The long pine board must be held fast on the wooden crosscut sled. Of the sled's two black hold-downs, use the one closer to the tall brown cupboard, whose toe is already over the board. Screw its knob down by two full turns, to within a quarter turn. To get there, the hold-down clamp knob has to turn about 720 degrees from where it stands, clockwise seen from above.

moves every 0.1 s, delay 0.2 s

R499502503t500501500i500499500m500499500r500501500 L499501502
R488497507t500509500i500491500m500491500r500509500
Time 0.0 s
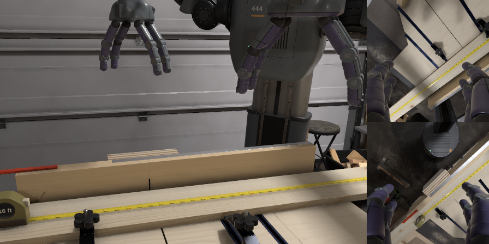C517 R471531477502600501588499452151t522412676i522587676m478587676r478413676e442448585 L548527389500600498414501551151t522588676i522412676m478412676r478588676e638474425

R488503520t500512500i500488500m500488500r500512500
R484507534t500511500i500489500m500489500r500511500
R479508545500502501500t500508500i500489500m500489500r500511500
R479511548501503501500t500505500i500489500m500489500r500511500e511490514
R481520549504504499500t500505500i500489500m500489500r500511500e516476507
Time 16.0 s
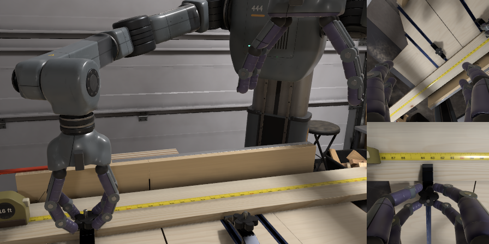C517 R454592394500600500600500507021t523480675i522520675m478520675r478477676e456515504 L548527389500600499414500551151t522588676i522412676m478412676r478588676e638474425

R499501501500550500500
R499501501500550499500
R499502501500550499500t499509497i500487495m500484494r500517494
R499501501500535500500t500504499i500494498m500493498r500508498
R498501501500515500500t500499500i500501500m500501500r500499500
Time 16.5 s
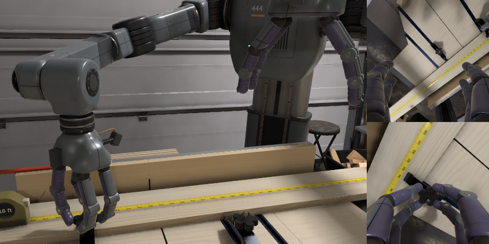C517 R454592394501600500564500423021t523480675i522520675m478520675r478477676e456515505 L548527389500600499414500551151t522588676i522412676m478412676r478588676e638474425

Rt500498500i500502500m500502500r500498500
Rt500497500i500503500m500503500r500497500
Rt500496500i500503500m500503500r500496500
R499502501t499490500i500510500m500510500r500491500
Rt499489500r500494500
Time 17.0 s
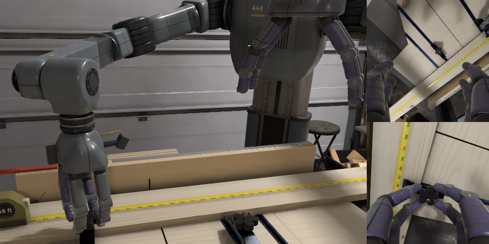C517 R453592394500600500553500415028t523476675i522523675m478523675r478473676e456515505 L548527389500600499414500551151t522588676i522412676m478412676r478588676e638474425

R500503501500499500500t499492500i500508501
R500503501500485500500t500498500
R500502501500464500500
R499502500500453499500
R499502501500450499500
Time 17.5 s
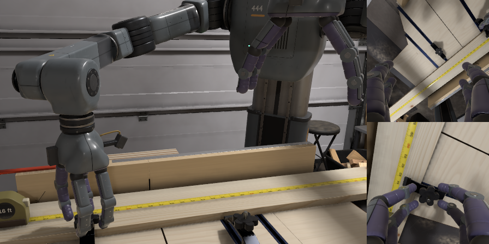C517 R453592394500600500573500432047t522466676i522533676m478532676r478467676e456515505 L548527389500600499414500551151t522588676i522412676m478412676r478588676e638474425

R500502501500450500500
R499502501500450500500
R499502501501450500500
R500502501501450500500
R500502501500450499500
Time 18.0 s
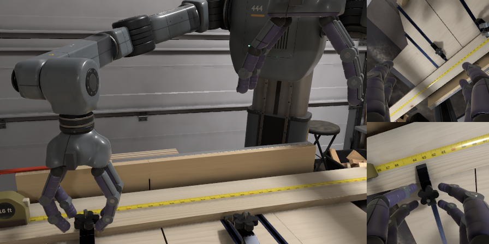C517 R453592394500600501598500520047t522467676i522533676m478533676r478467676e456514504 L548527389500600499414501551151t522588676i522412676m478412676r478588676e638474425

R499503501500450499500
R499503501500450500500
R500502501500450500500e521496483
R499502502500450500500
R499502502500450500500
